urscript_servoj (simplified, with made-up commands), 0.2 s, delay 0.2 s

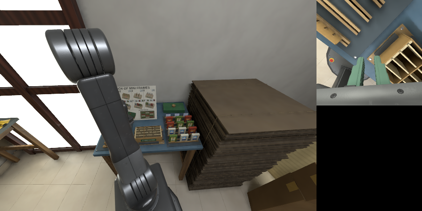R joints -14 26 115 0 39 -17, 396 17 930, 0 -1 -100, 52 -85 0, 17. Torso joints 478. Base. Camera -89 -29 1530, 73 -27 -63, -34 -94 0
servoj([-0.2479, 0.4569, 2.0136, -0.0078, 0.6728, -0.2968])
rq_move(216)
set_torso([0.478])
set_base([0.000, 0.000, 0.0000])

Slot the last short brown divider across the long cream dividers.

servoj([-0.4590, 0.4789, 1.9857, -0.0065, 0.6749, -0.6780])
set_base([0.000, 0.000, 0.0001])
